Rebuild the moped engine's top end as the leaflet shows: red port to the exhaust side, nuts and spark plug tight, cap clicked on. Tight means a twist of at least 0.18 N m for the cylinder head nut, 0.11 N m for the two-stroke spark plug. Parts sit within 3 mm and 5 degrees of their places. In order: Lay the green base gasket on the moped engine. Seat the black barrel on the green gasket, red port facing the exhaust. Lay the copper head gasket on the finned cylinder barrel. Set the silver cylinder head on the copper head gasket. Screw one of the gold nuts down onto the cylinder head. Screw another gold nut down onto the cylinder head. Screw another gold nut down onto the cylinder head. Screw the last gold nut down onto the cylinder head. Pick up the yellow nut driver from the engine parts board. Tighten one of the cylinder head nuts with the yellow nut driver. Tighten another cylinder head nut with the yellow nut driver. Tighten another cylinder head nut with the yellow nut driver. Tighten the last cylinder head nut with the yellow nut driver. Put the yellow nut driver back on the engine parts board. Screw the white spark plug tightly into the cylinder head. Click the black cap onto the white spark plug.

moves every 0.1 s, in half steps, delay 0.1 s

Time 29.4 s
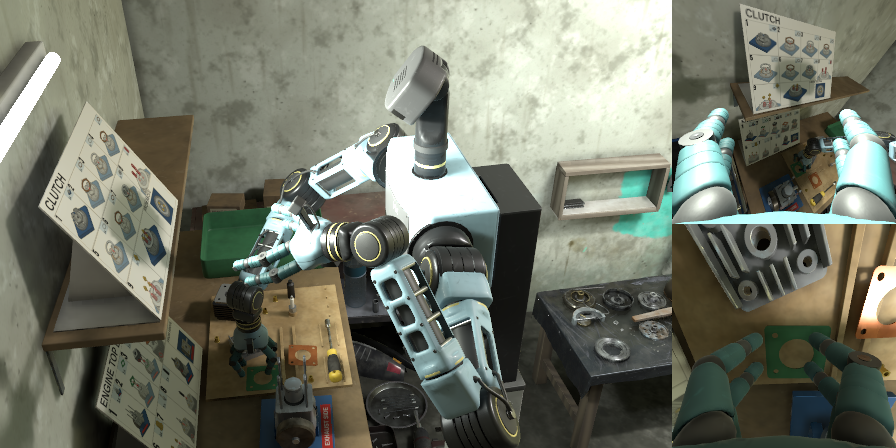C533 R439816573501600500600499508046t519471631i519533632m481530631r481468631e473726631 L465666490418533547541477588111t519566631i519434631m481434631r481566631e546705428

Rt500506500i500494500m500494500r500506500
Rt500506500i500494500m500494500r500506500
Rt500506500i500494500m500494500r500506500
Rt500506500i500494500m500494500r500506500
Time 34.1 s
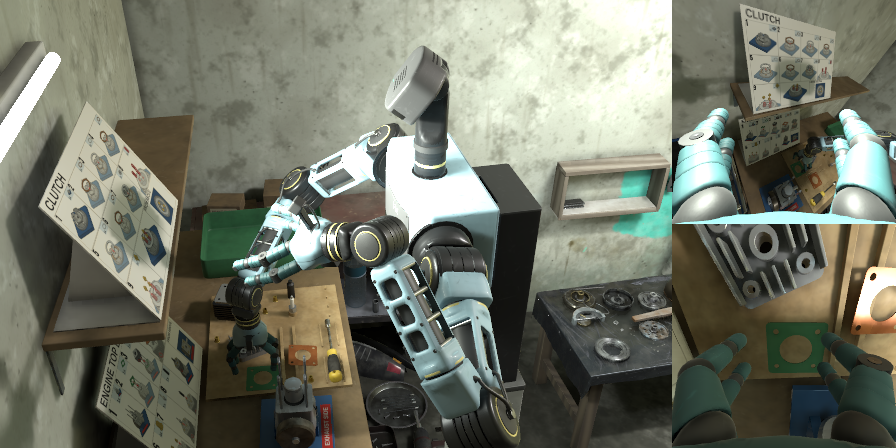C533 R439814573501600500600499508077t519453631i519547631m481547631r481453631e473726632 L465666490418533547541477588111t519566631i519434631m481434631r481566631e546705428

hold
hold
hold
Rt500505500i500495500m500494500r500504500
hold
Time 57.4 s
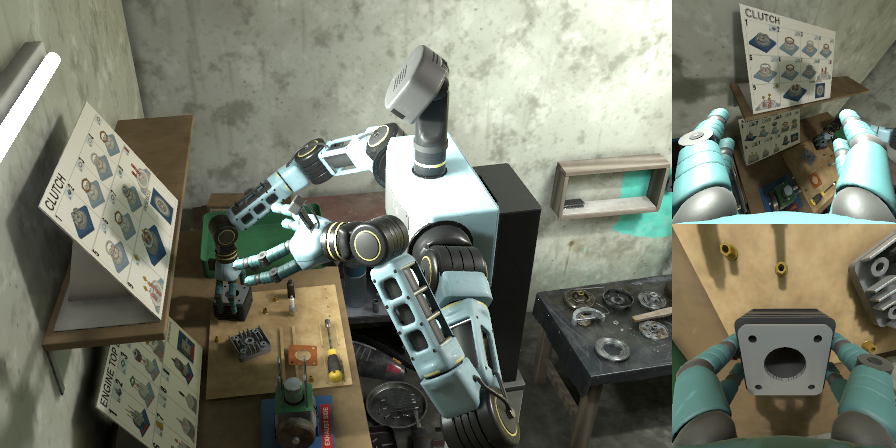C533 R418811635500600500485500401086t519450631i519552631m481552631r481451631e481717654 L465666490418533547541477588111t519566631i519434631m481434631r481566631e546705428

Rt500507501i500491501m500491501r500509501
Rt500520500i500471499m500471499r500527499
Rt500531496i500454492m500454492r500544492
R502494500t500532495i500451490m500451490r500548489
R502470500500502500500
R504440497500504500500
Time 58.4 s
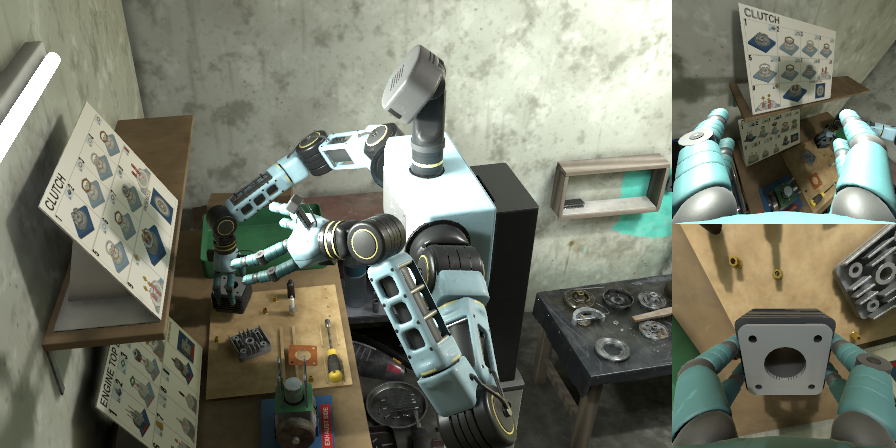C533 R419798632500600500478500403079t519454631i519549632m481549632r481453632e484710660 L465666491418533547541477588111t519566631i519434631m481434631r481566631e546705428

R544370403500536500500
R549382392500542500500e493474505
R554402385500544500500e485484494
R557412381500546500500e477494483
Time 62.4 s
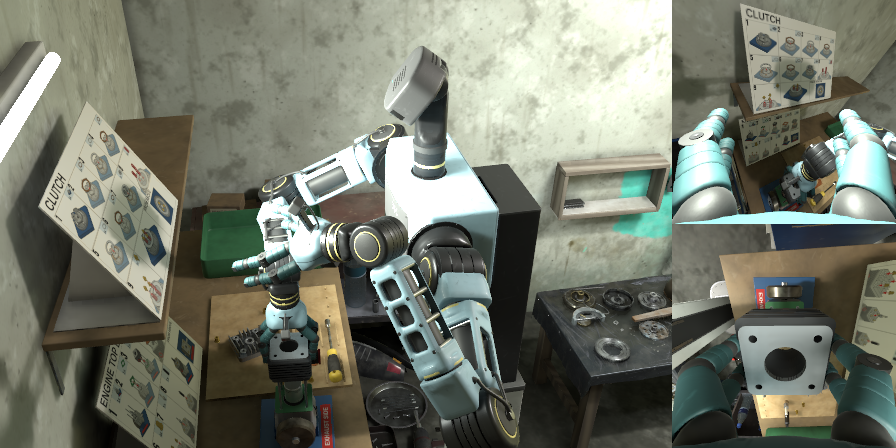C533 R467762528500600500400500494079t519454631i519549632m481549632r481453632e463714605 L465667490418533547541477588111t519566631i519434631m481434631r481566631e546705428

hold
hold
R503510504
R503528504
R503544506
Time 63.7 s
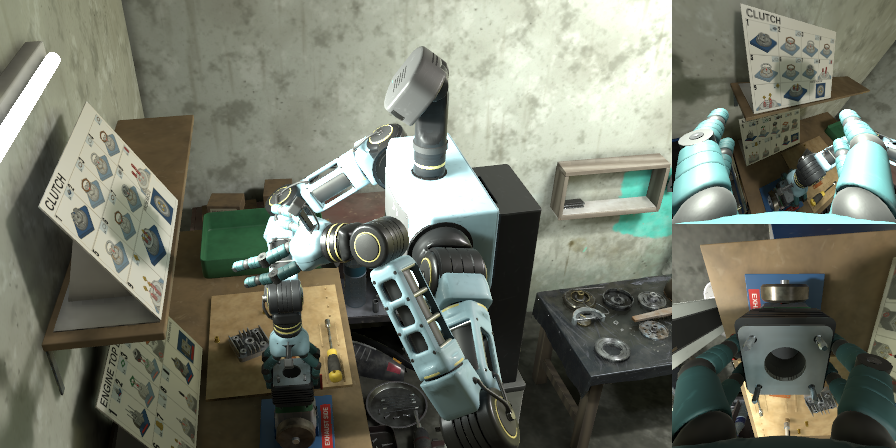C533 R467782529500600500400500494079t519454631i519549632m481549632r481453632e466722605 L465667490418533547541477588111t519566631i519434631m481434631r481566631e546705428

Re502502498
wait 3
R503500506t500516499i500474499m500474499r500525498
Rt500499500i500499500m500499500r500499500
Rt500498500i500502500m500502500r500498500
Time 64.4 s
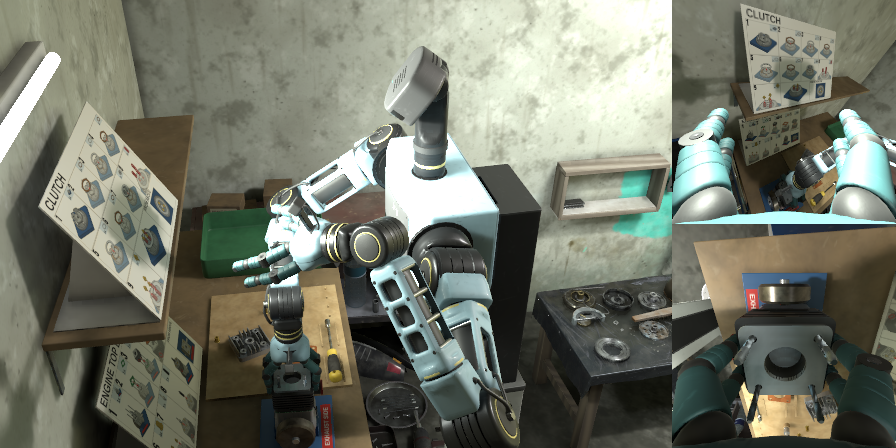C533 R467785528500600500400500494080t519453631i519549632m481549631r481453632e467723605 L465667490418533547541477588111t519566631i519434631m481434631r481566631e546705428

Rt500496500i500504500m500504500r500496500
Rt500490500i500509500m500509500r500492500
Ri500509500m500510500r500491500
Rt500494500i500504500m500504500r500494500
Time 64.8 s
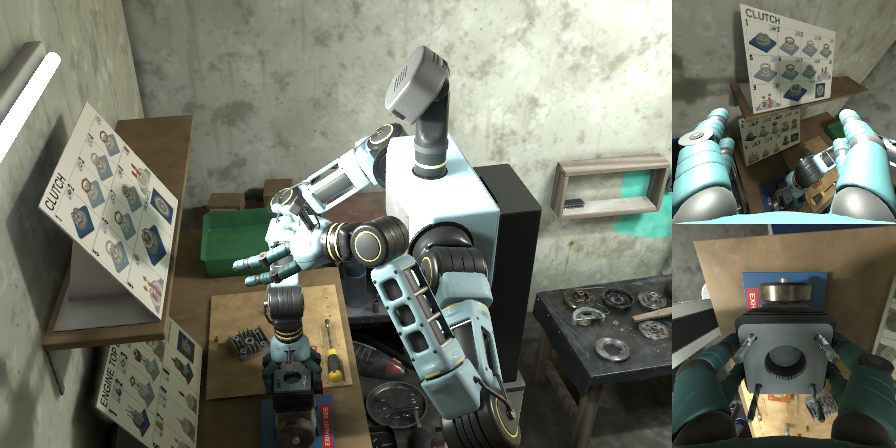C533 R467785529500600500400500494091t519448631i519554631m481554631r481448632e467723605 L465666490418533547541477588111t519566631i519434631m481434631r481566631e546705428

Rt500499500
R502484502i500498500m500498500
R502460502
R502436502
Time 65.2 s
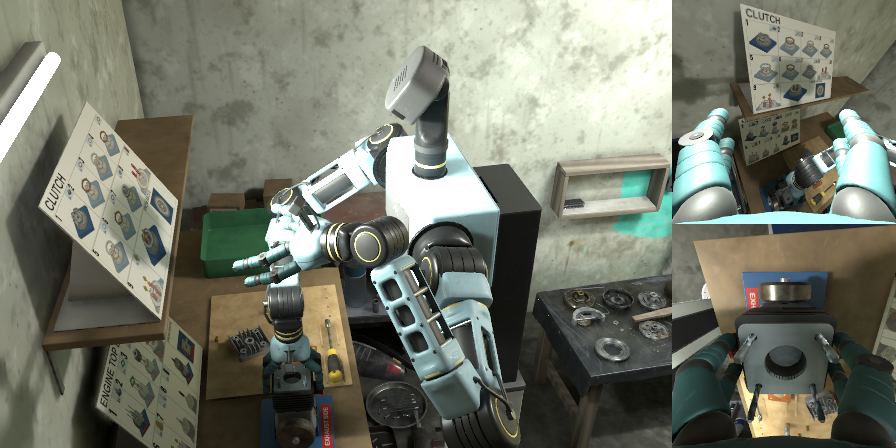C533 R467785529500600500400500494100t519442631i519558631m481558631r481443632e467723605 L465667490418533547541477588111t519566631i519434631m481434631r481566631e546705428

R502420502
R501430504
R501454504
R501478504
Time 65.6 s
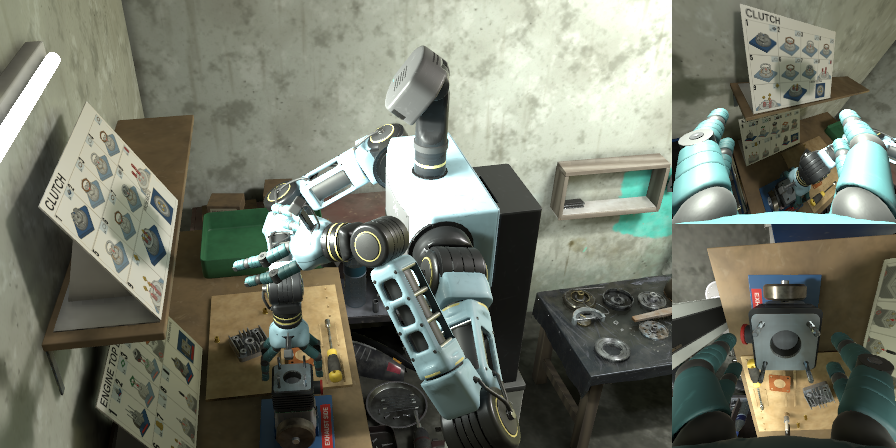C533 R467774529500600500400500494099t519442631i519557631m481558631r481443632e465719606 L465666490418533547541477588111t519566631i519434631m481434631r481566631e546705428

R502492502
hold
hold
hold
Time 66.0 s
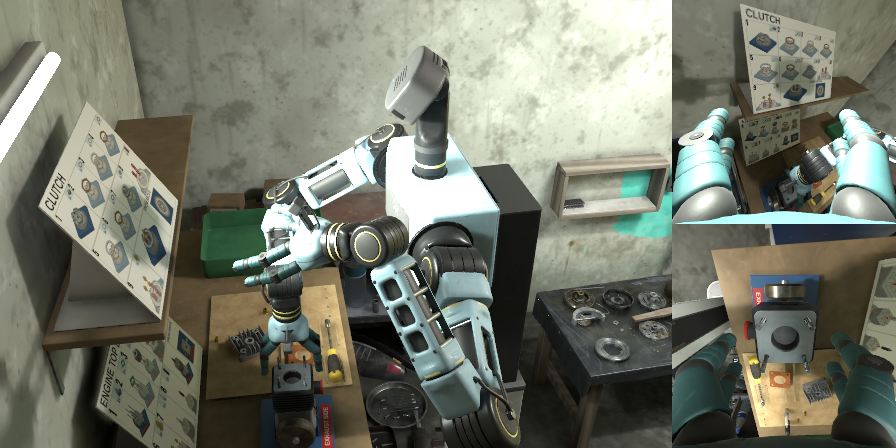C533 R467771529500600500400500494099t519442631i519557631m481558631r481443632e465718606 L465666490418533547541477588111t519566631i519434631m481434631r481566631e546705428

hold
hold
R500500502
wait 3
R501476510500494502500t500506500i500495500m500495500r500505500e491484507
R503454524499486504500t500512500i500489500m500489500r500511500e487474520
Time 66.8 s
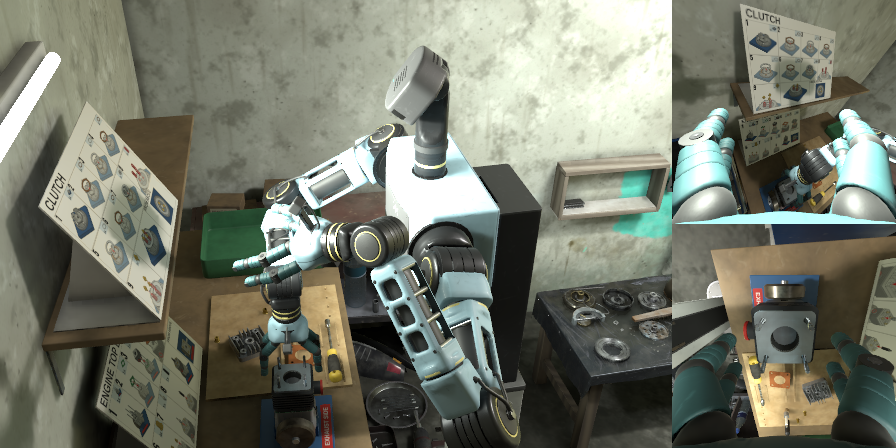C533 R467771529500600500400500493097t519444631i519557631m481557631r481443632e464718606 L465667490418533547541477588111t519566631i519434631m481434631r481566631e546705428

R504446556494472511500t500512500i500489500m500489500
R507454588491460520500t500505500i500489500m500489500r500510500
R506478614486448530500t500505500i500496500m500496500r500503500
R507502628486438540500i500496500m500496500r500503500
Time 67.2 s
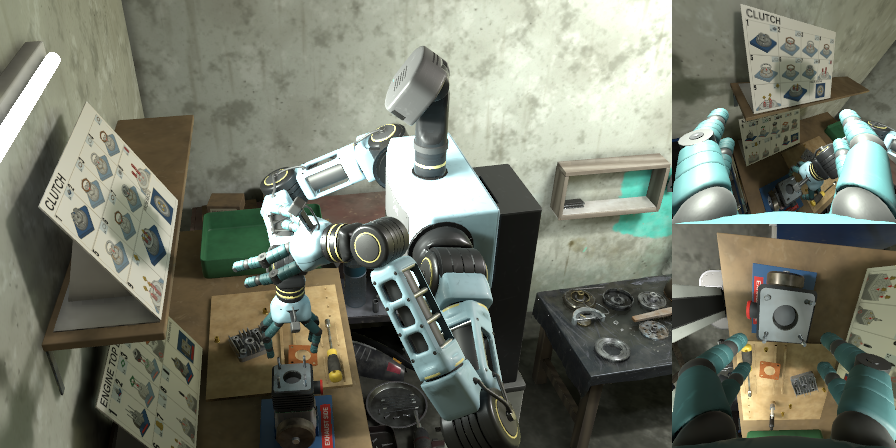C533 R467764537493600496403492478075t519454631i519545632m481545632r481454632e463715613 L465667490418532547541477588111t519566631i519434631m481434631r481566631e546705428

R507528634489430546500i500496500m500497500r500503500
R511546634495424547500t500512499i500481498m500481498r500519498
R513564630508418541500t500504500i500495500m500495500r500504500e570470647
R512580626521414531500t500498500i500503500m500503500r500498500
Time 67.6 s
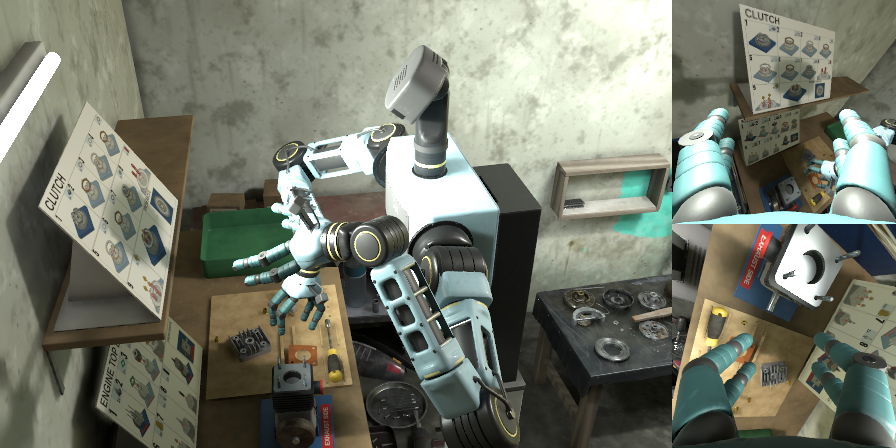C533 R467770561470594482428465440054t519464631i519534631m481534631r481465631e472711646 L465666490418532547541477588111t519566631i519434631m481434631r481566631e546706428

R509594616533412517500r500493500
R505606606543412502500
R503618592547414489500
R501624579548420481500t500499500
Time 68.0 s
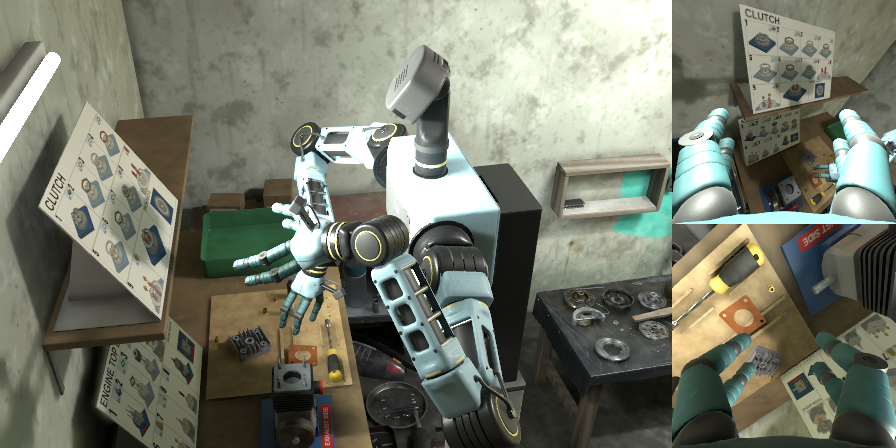C533 R468786579473595487468478408068t519458631i519542631m481542631r481458631e479707658 L465666490418533547541477588111t519566631i519434631m481434631r481566631e546705428

R500622559540432480500e475512469
R500614540528446484500e472520460
R501596524517462489500
R502576514509476495500
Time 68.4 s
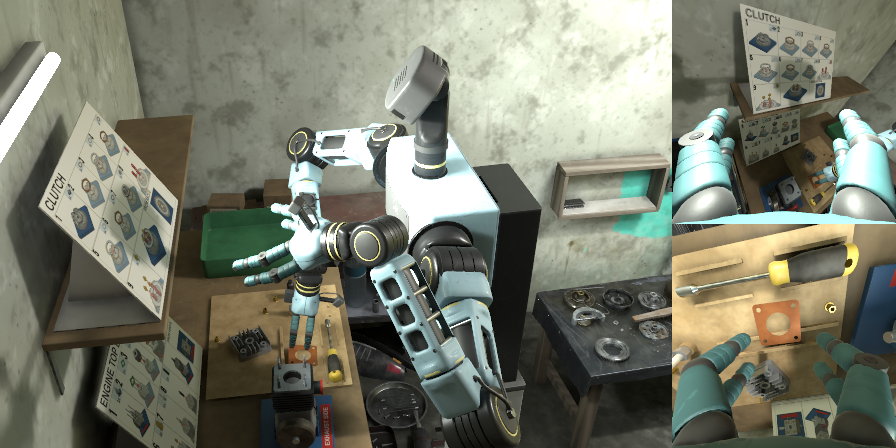C533 R468804587485599497498497400068t519458631i519542631m481543631r481458631e477709654 L465666490418533547541477588111t519566631i519434631m481434631r481566631e546705428

R503548508
hold
hold
hold
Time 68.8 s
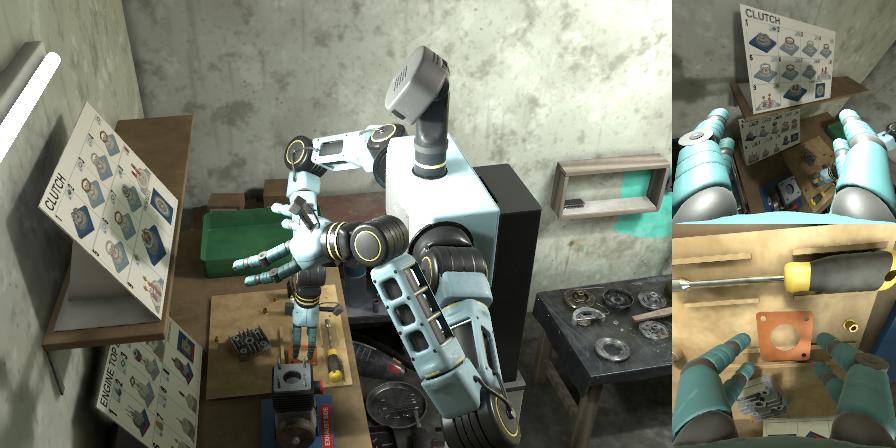C533 R468812588486599499505499400068t519458631i519542631m481543631r481458631e475712650 L465666490418533547541477588111t519566631i519434631m481434631r481566631e546705428

hold
hold
hold
R502500500
hold
R500500498
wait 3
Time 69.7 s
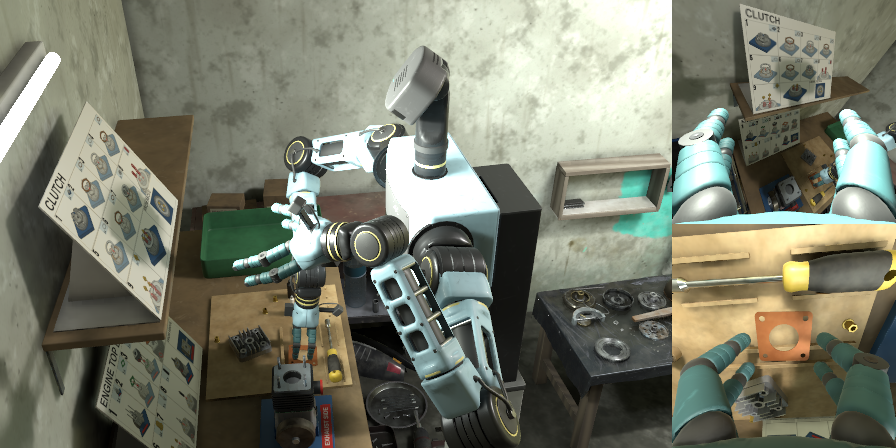C533 R468812587486599499505499400068t519458631i519542631m481543631r481458631e475712650 L465666490418533547541477588111t519566631i519434631m481434631r481566631e546705428

R502498502
R502502502
R502516502
R502532502
R502540502
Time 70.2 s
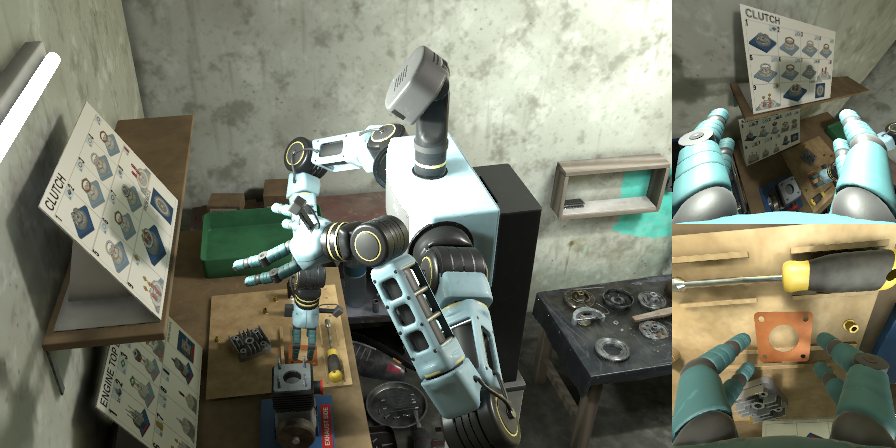C533 R468813587486599499505499400068t519458631i519542631m481543631r481458631e475713650 L465666490418533547541477588111t519566631i519434631m481434631r481566631e546705428

R502538502
R504526501
hold
R502504502
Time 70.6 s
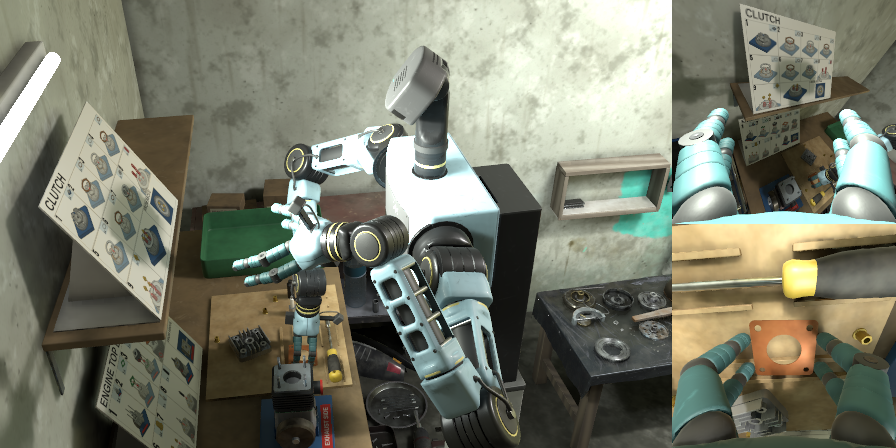C533 R468819587486599499505499400068t519458631i519542631m481543631r481458631e475716647 L465666490418533547541477588111t519566631i519434631m481434631r481566631e546705428

hold
hold
Rt500505500i500496500m500496500r500505500
hold
Rt500505500i500496500r500505500
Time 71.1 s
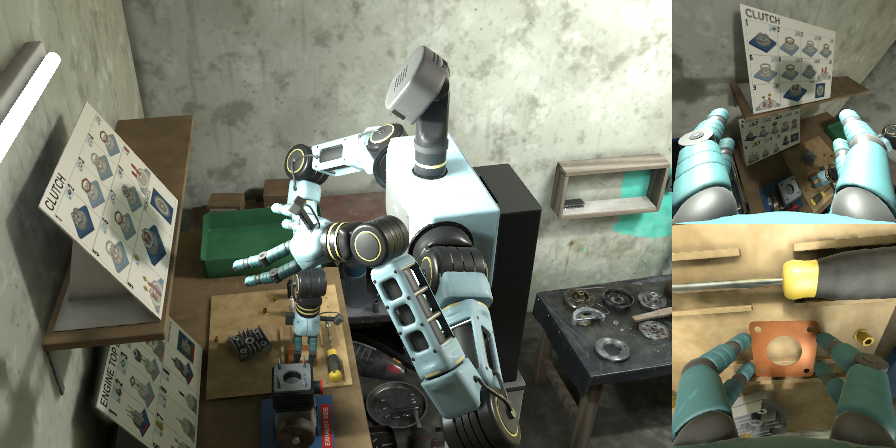C533 R468819587486599499505499400065t519460631i519541631m481542631r481459631e475716647 L465666490418533547541477588111t519566631i519434631m481434631r481566631e546705428

Rt500505500i500496500m500496500r500505500
Rt500505500i500495500m500496500r500505500
Rt500505500m500495500r500505500
Rt500505500i500495500m500495500r500505500
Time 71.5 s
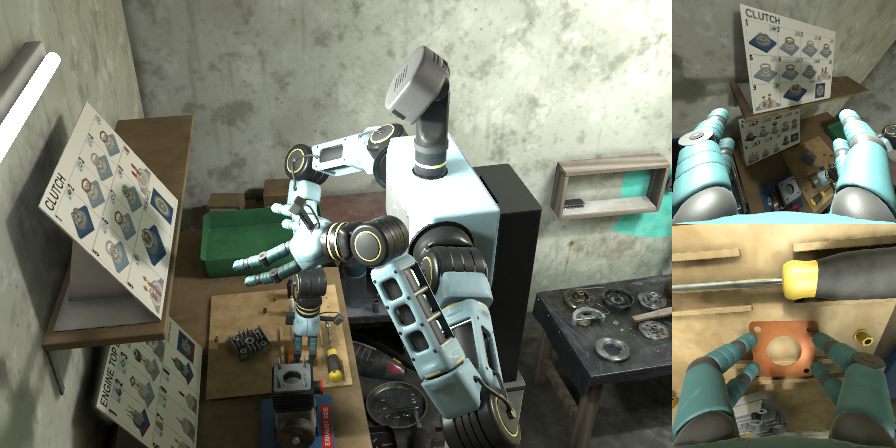C533 R468819587486599499505499400056t519465631i519537631m481538631r481464631e475716647 L465666490418533547541477588111t519566631i519434631m481434631r481566631e546705428

Rt500505500i500495500m500495500r500505500
Rt500500499i500495500m500495500r500505500
Rt500499500i500499500m500495500r500505500
Rt500503499i500496499m500496499
Rt500508499i500489498m500489498r500511498
Rt500512498i500483496m500483496r500518496
Rt500513498i500482496m500482496r500519496
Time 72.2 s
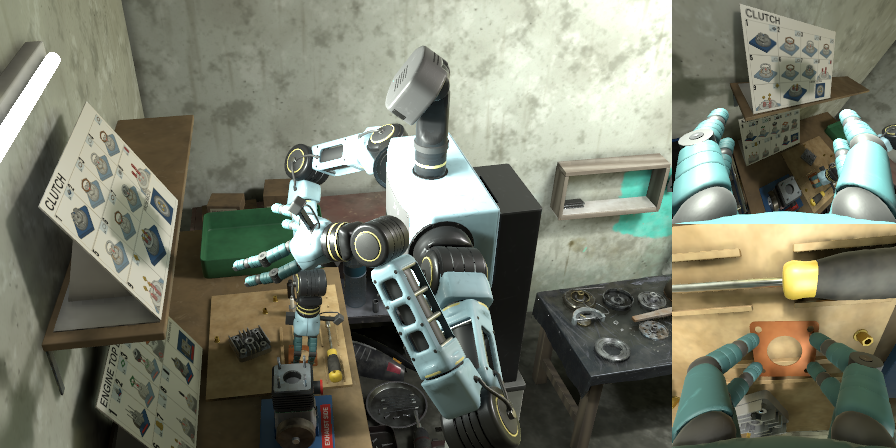C533 R468819588486599499505499400051t519467631i519534631m481534631r481467631e475716647 L465666490418533547541477588111t519566631i519434631m481434631r481566631e546705428

hold
R500496500
R500490500
R500482502
R502474502
R502464502
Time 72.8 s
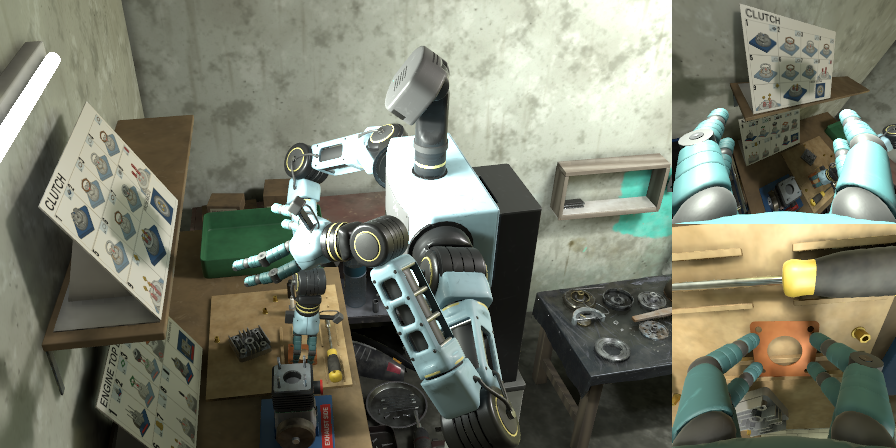C533 R468817588486599499505499400051t519467631i519534631m481534631r481467631e475716648 L465666490418533547541477588111t519566631i519434631m481434631r481566631e546705428

R502464500
hold
R502488502
hold
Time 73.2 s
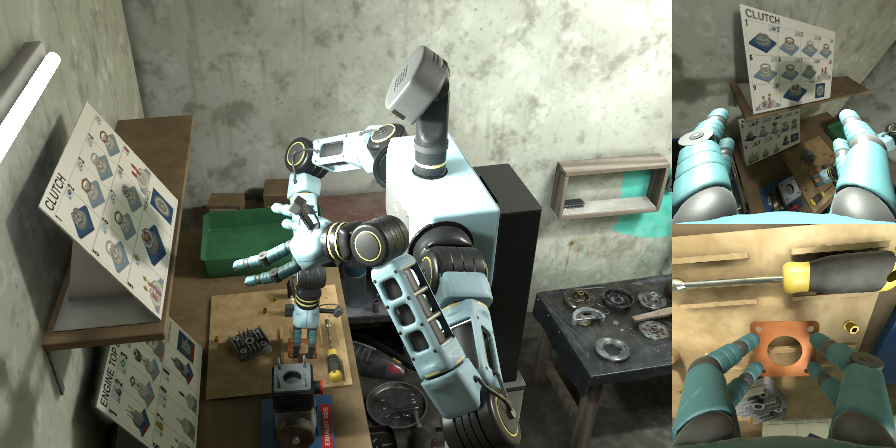C533 R468813587486599499505499400051t519467631i519534631m481534631r481467631e475713650 L465666490418533547541477588111t519566631i519434631m481434631r481566631e546705428

hold
hold
R502472500
R501440494498500500500e498468516
R501404482493500505500e502456526
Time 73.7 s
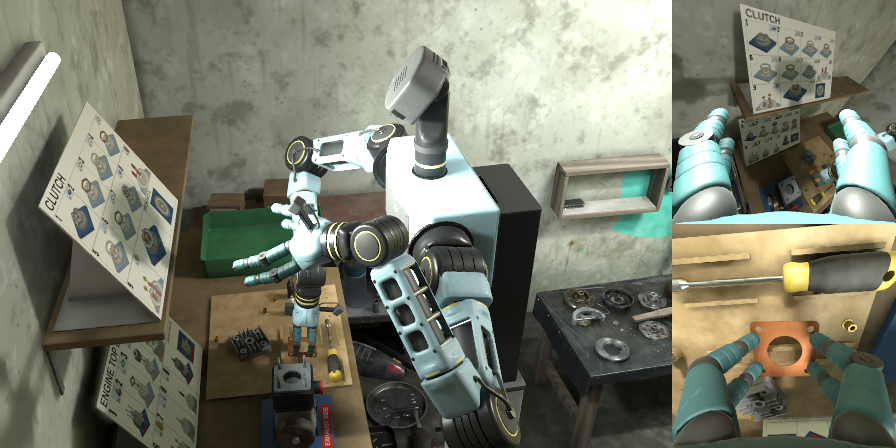C533 R468809587486599498505499400051t519467631i519534631m481534631r481467631e476711651 L465666490418533547541477588111t519566631i519434631m481434631r481566631e546705428

R501384465487500510500e502452526
R502372443482500515500
R501368421478498517500
R499374399482498515500
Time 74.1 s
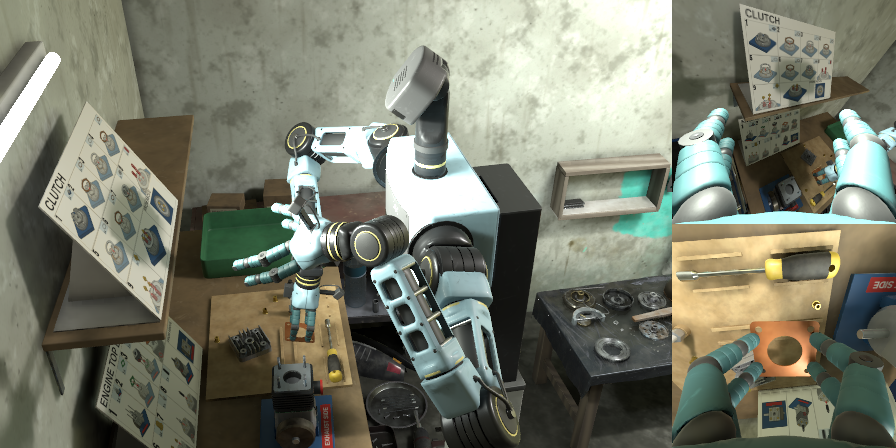C533 R468792581481598491505492400051t519467631i519534631m481534631r481467631e476706654 L465666490418533547541477588111t519566631i519434631m481434631r481566631e546705428

R499384383487498508500
R497396371497500496500
R496406363508500485500e421474362
R495418357517500475500
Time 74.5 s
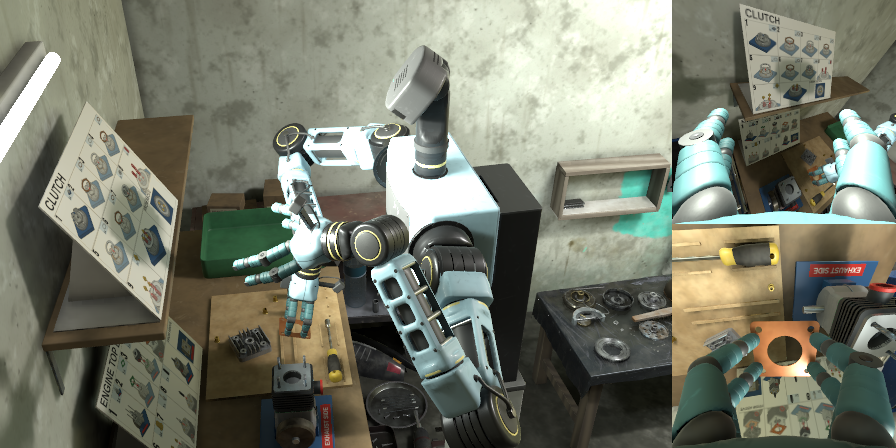C533 R467773562478597486506487401051t519467631i519534631m481534631r481467631e469703646 L465666490418533547541477588111t519566631i519434631m481434631r481566631e546705428

R497428353520498469500
R499448357520498469500
R503470370516498473500
R504504404510500482500
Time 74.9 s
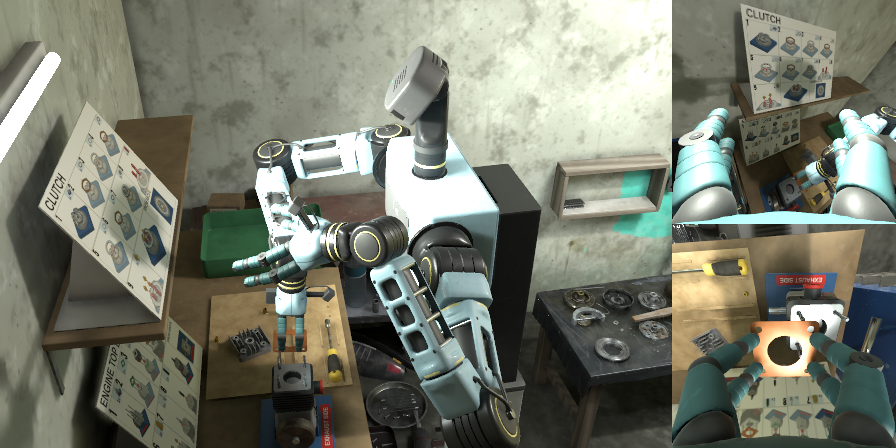C533 R466763539494600498505498400051t519467631i519534631m481535631r481467631e458699619 L465667490418533547541477588111t519566631i519434631m481434631r481566631e546705428

R504528441
R502532473
R501522494
R500510500498500500500
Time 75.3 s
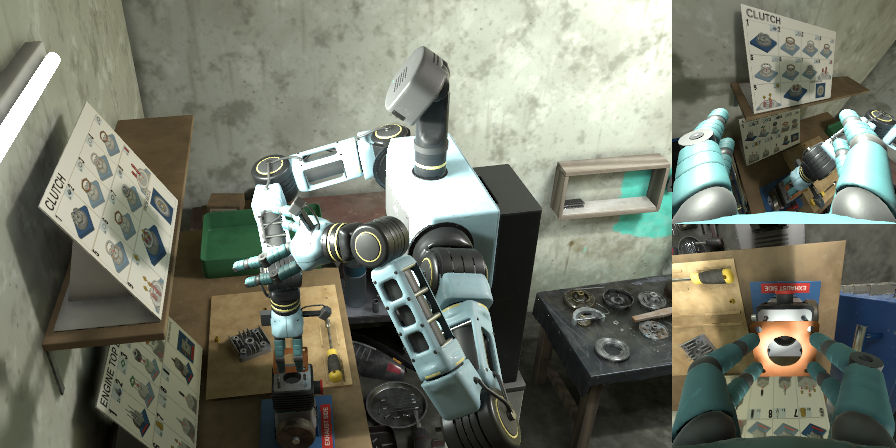C533 R467766528500600501505501400051t519467631i519534631m481535631r481467631e459701604 L465666490418533547541477588111t519566631i519434631m481434631r481566631e546705428

hold
hold
hold
R503504504
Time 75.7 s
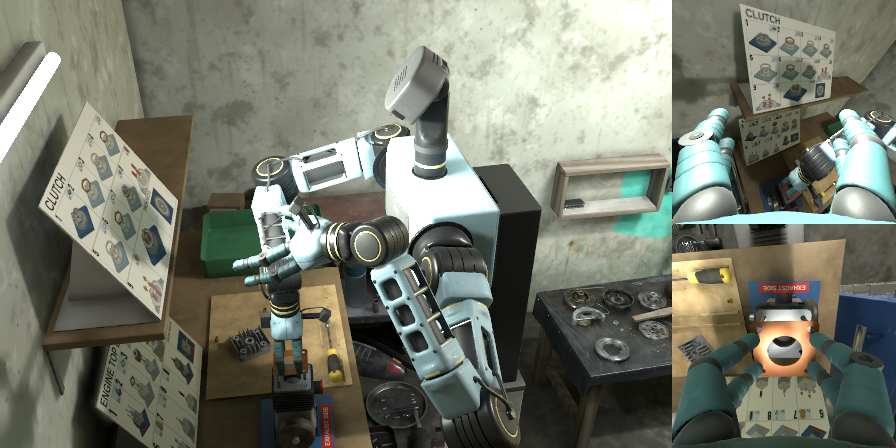C533 R466767528500600501505501400051t519467631i519534631m481535631r481467631e459702604 L465666490418533547541477588111t519566631i519434631m481434631r481566631e546705428

R503510506
R503516506
R503518504
R502518502
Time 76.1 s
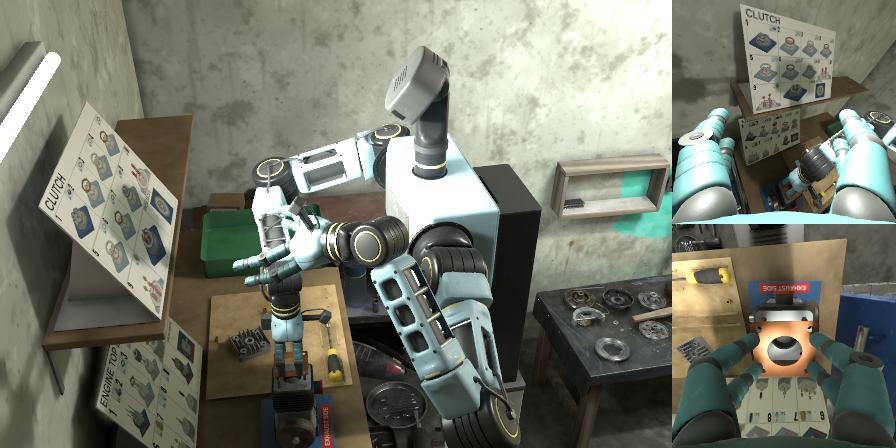C533 R467769529500600500505500400051t519467631i519534631m481535631r481467631e459703604 L465666490418533547541477588111t519566631i519434631m481434631r481566631e546705428

R502518502
hold
hold
hold
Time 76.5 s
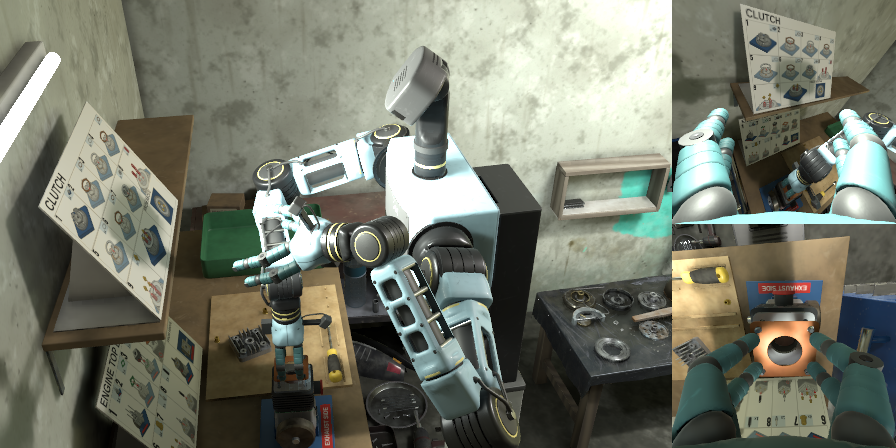C533 R467771528500600501505501400051t519467631i519534631m481535631r481467631e459704604 L465666490418533547541477588111t519566631i519434631m481434631r481566631e546705428

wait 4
R503498504
hold
hold
hold
R503514504
R503526504
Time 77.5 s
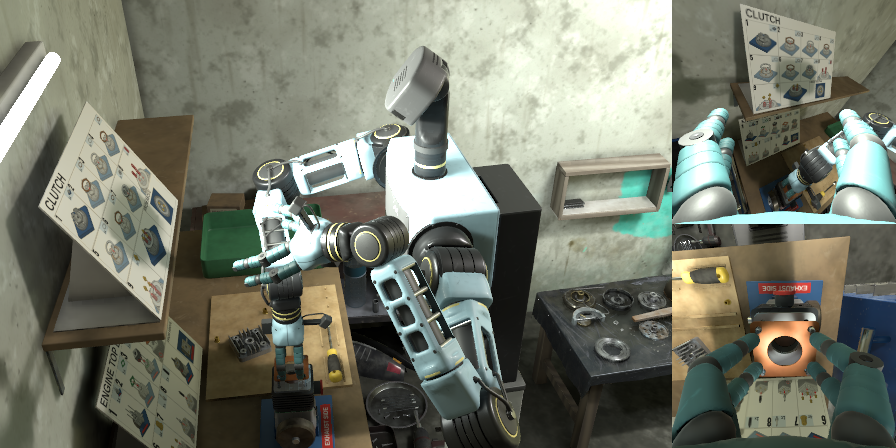C533 R467772529500600500505500400051t519467631i519534631m481535631r481467631e459704604 L465666490418533547541477588111t519566631i519434631m481434631r481566631e546705428

R503534504
R503532504e503508493
hold
R503510504
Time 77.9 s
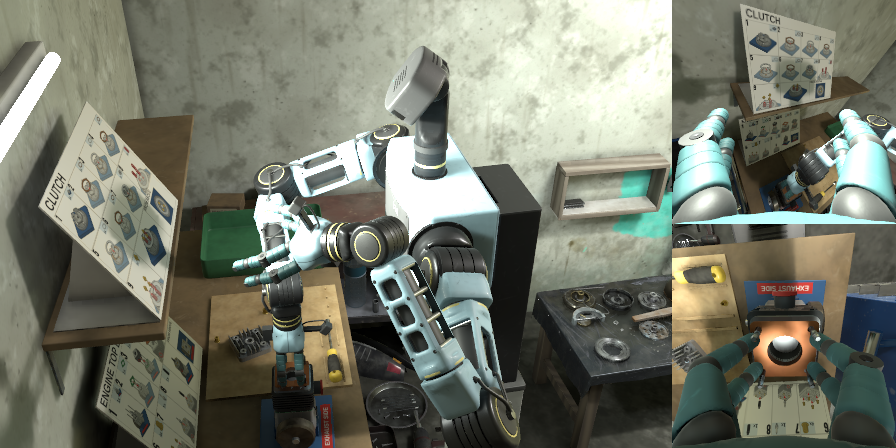C533 R467777529500600501505501400051t519467631i519535631m481535631r481467631e460706603 L465666490418533547541477588111t519566631i519434631m481434631r481566631e546705428

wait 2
R502500502
hold
Rt500510498i500484497m500484497r500516496
Rt500502500i500493499m500493499r500506499
Rt500493500i500504500m500504500r500494500
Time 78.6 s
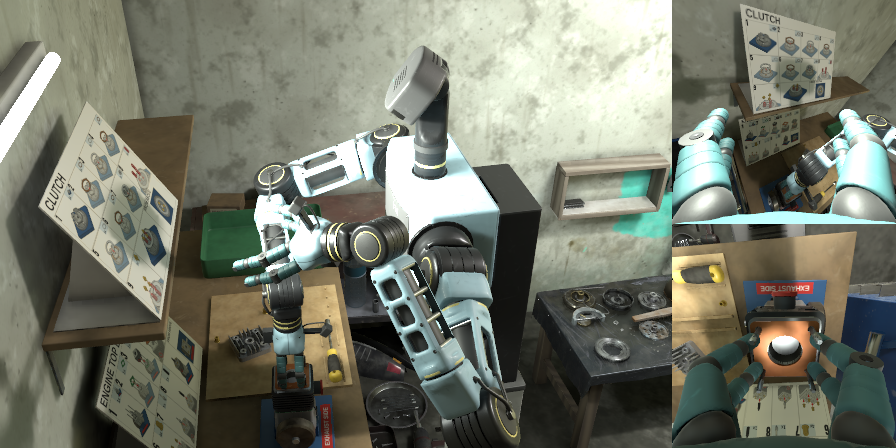C533 R467778529500600500505500400051t519467631i519535631m481535631r481467631e460706603 L465666490418533547541477588111t519566631i519434631m481434631r481566631e546705428

Rt500490500i500508500m500508500r500490500
Rt500490500i500510500m500510500r500488500
Ri500507500m500507500r500493500
Rt500498500i500503500m500503500
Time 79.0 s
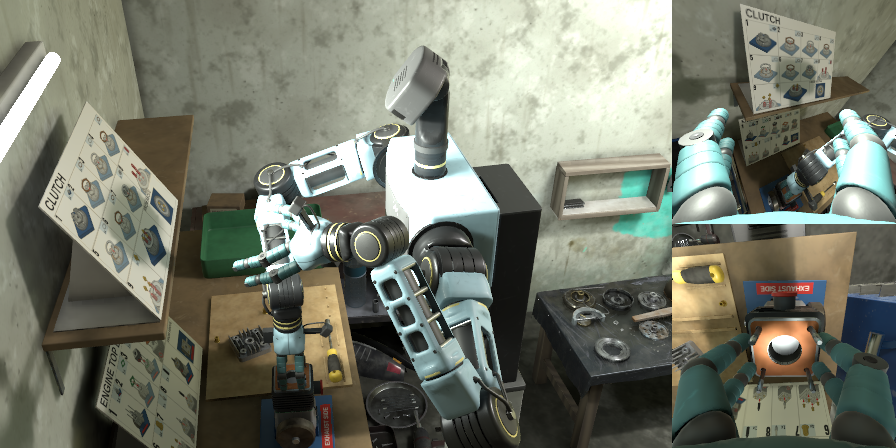C533 R467778529500600500505500400069t519457631i519543631m481543631r481457631e460706603 L465666490418533547541477588111t519566631i519434631m481434631r481566631e546705428

hold
R501486504
R503466504
R502444502
R502430502
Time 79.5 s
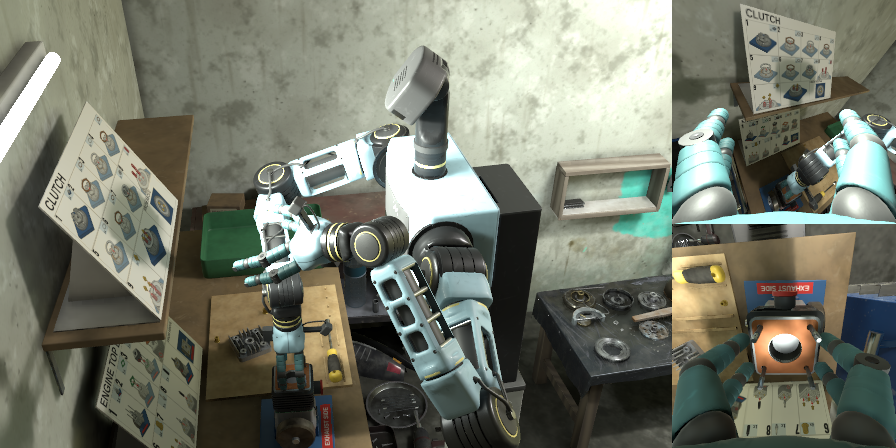C533 R467776529500600500505500400070t519457631i519543631m481543631r481457631e460705604 L465666490418533547541477588111t519566631i519434631m481434631r481566631e546705428

R500436502
R502458502
hold
hold
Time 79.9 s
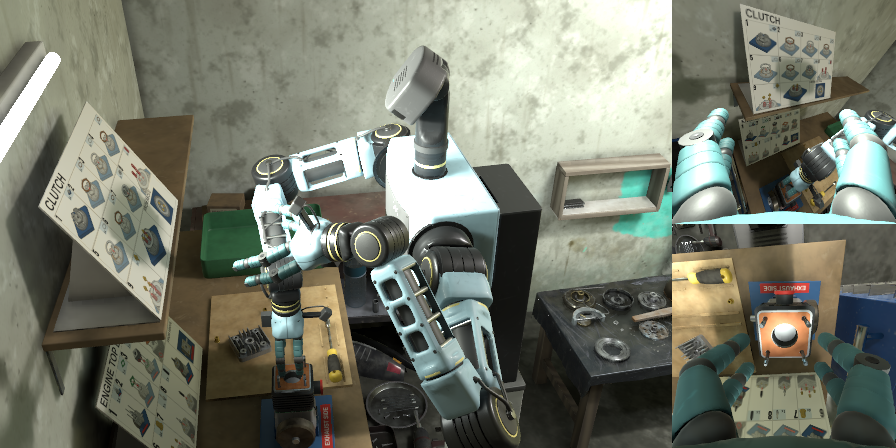C533 R467766529500600500505500400070t519457631i519543631m481543631r481457631e459701604 L465666490418533547541477588111t519566631i519434631m481434631r481566631e546705428

hold
hold
R496478515498504502500t500488500i500512500m500512500r500488500
R488462532497510507500t500484500i500516500m500516500r500484500
R473464565490520516500
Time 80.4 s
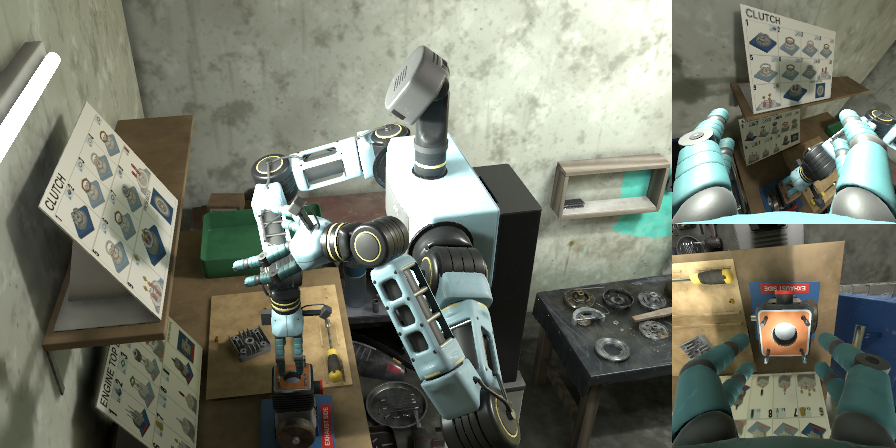C533 R466764529499600500504500400082t519451631i519548632m481548632r481452632e458700606 L465666490418533547541477588111t519566631i519434631m481434631r481566631e546705428

R459482595482530529500
R449508621472540541500
R445528633464550548500e536502667
R445542637460556546500e559516667
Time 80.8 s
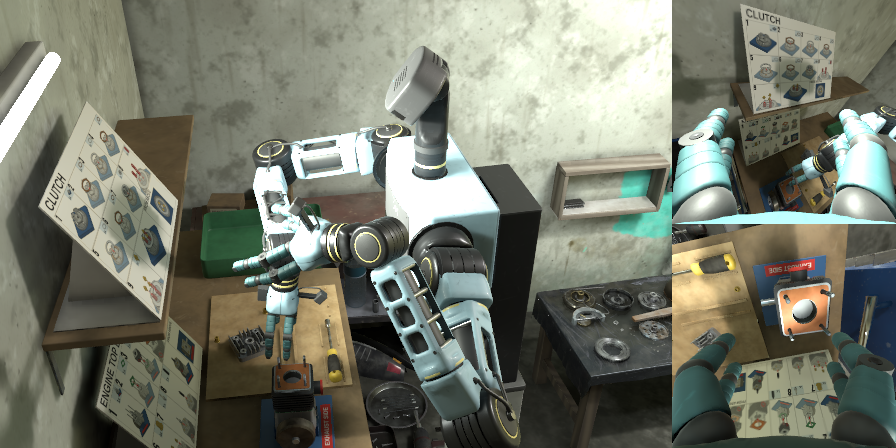C533 R459762544482598491488488401102t519441631i519559631m481559631r481442632e460699628 L465666490418532547541477588111t519566631i519434631m481434631r481566631e546705428

R445552635459562540500
R444560631467564525500
R442570630477566507500
R441578626494566487500
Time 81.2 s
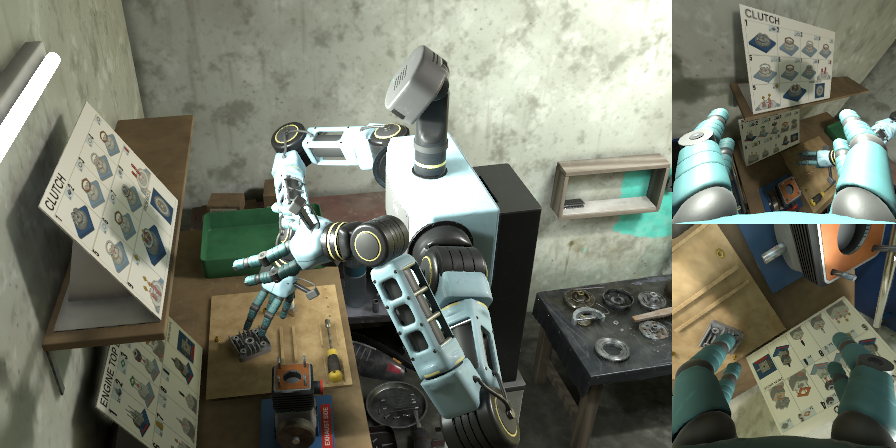C533 R450769563460589481464465413102t519441631i519559631m481559631r481442632e470702647 L465666490418532547541477588111t519566631i519434631m481434631r481566631e546706428

R441588622510566468500
R441598612522562456500e492508487
R446604599529560451500
R457608579528550458500
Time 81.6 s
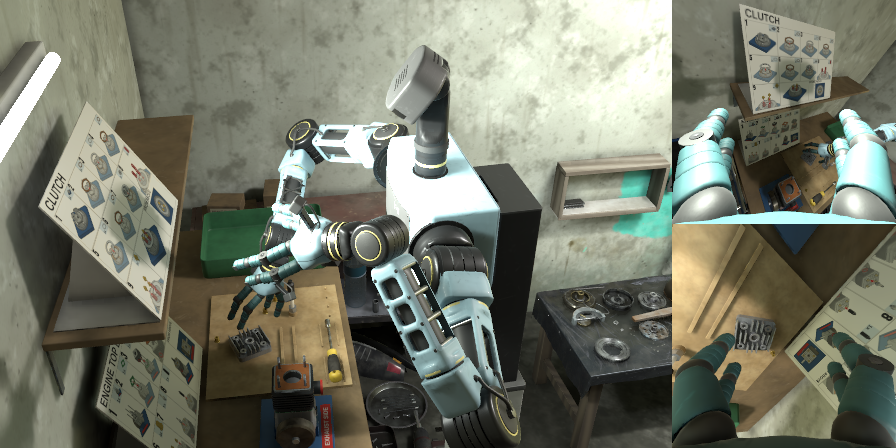C533 R440783583467594496431473433102t519441631i519559631m481559631r481441632e476704655 L465666490418533547541477588111t519566631i519434631m481434631r481566631e546705428

R468606561523540466500
R482594541517528479500
R490576528511518490500
R496548515
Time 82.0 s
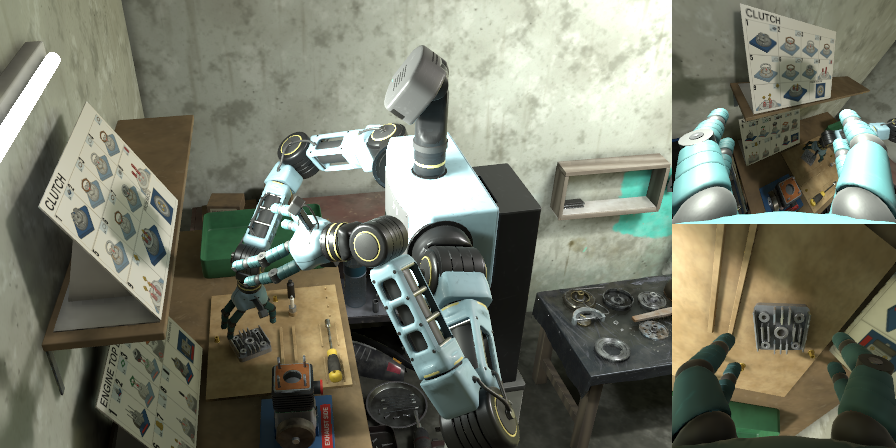C533 R434802595490598516413499451102t519441631i519559631m481559631r481441632e471711645 L465666490418533547541477588111t519566631i519434631m481434631r481566631e546705428

R499524506
hold
hold
hold
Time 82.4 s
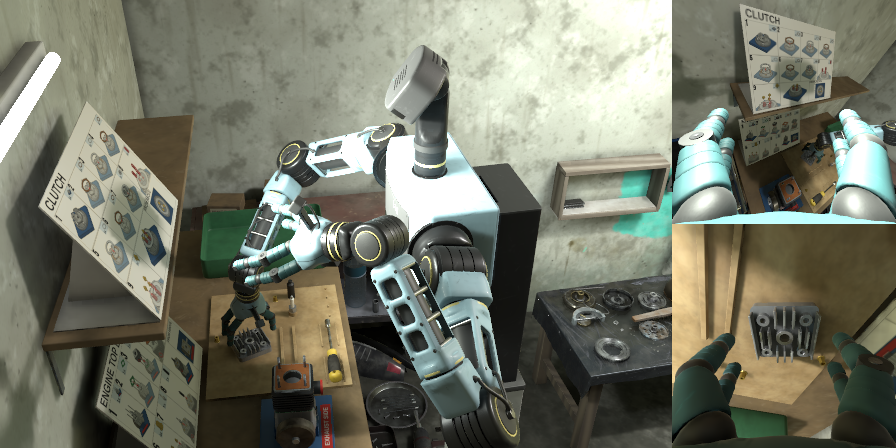C533 R433807596491598518411500454102t519441631i519559631m481559631r481441632e471713643 L465666490418533547541477588111t519566631i519434631m481434631r481566631e546705428

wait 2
R501514504
R499530506
R499546506
R499550506e497520478
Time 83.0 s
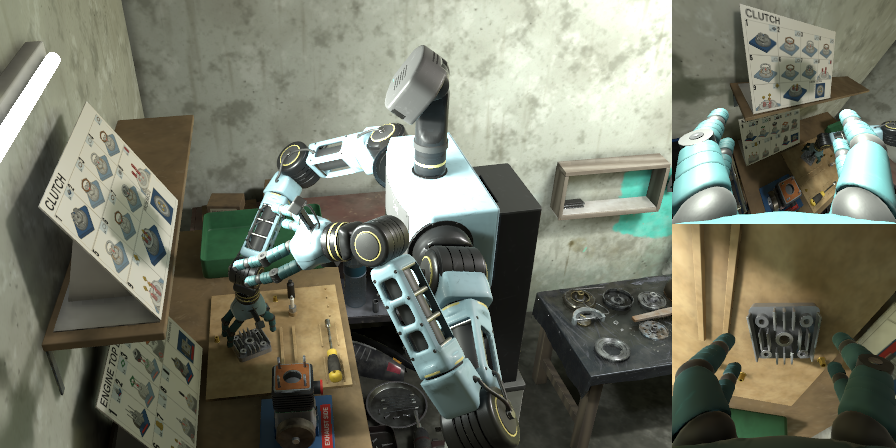C533 R433809597491598518411500454102t519441631i519559631m481559631r481441632e471714643 L465666490418533547541477588111t519566631i519434631m481434631r481566631e546705428

R499548506
R499538506
R501524504
hold
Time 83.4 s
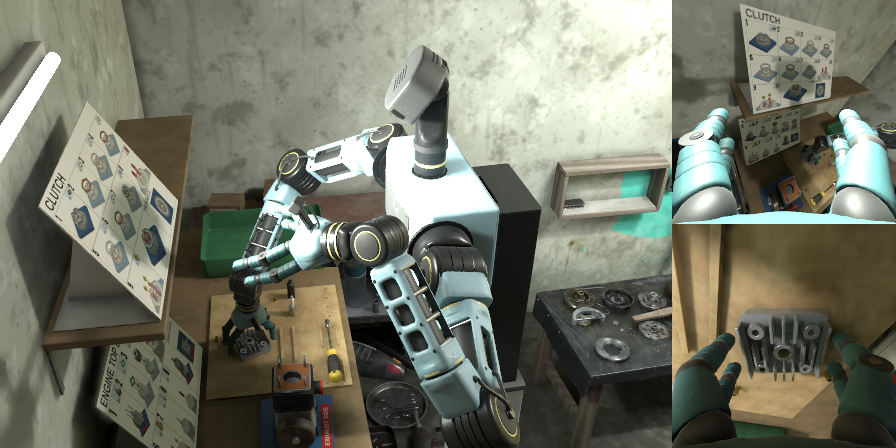C533 R433817598491598518411500454102t519441631i519559631m481559631r481441632e471717640 L465666490418533547541477588111t519566631i519434631m481434631r481566631e546705428

hold
hold
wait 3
R500500500
hold
